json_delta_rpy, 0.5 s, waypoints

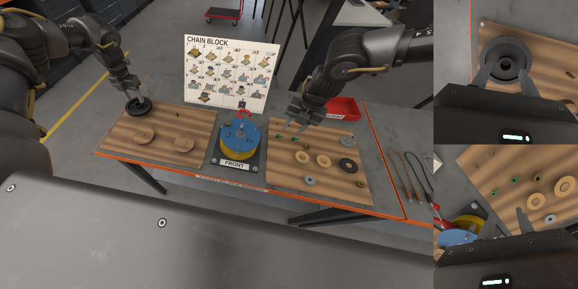R 523 -204 116, 0 1 -100, -34 -94 0, 43. L 599 507 75, -1 0 -100, -3 -100 0, 58. Base. Camera 117 13 589, 51 10 -86, 19 -98 0

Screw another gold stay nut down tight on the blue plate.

{"right": {"position": {"x": 1.2, "y": -100.4, "z": -67.7}, "rotation": {"roll": -0.3, "pitch": -0.3, "yaw": 39.0}}, "left": {"position": {"x": -0.2, "y": 0.3, "z": -0.2}}}
